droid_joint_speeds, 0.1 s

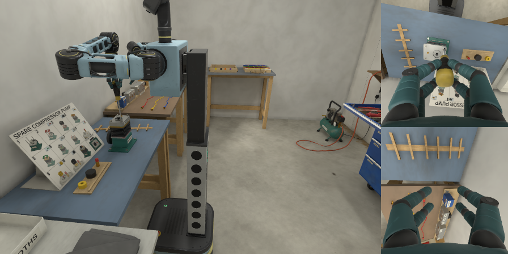R joints 86 90 -82 138 73 -82 38, 404 -327 325, 36 -9 -93, 92 19 34, 46, tips 18 -31 131, 19 31 131, -19 31 131, -19 -31 131. L joints 93 25 -76 122 -79 102 -163, 315 27 380, -1 0 -100, -14 99 0, 10, tips 19 13 130, 19 -13 131, -19 -11 131, -19 13 131. Torso joints 825. Base. Camera -204 1111 667, 11 -90 -42, -99 -12 0

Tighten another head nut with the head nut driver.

[0.00, 0.00, 0.00, 0.00, 0.00, 0.00, 0.00, 0.59, 0.000, 0.000, 0.000, 0.000, 0.000, 0.000, 0.000, 0.000, 0.000, 0.000, 0.000, 0.000, -0.01, 0.01, -0.01, 0.03, -0.01, -0.01, 0.01, 1.00, 0.002, 0.027, 0.012, 0.000, -0.061, 0.023, 0.000, -0.053, 0.025, 0.000, 0.065, 0.025, 0.000, 0.000, 0.000, 0.00]
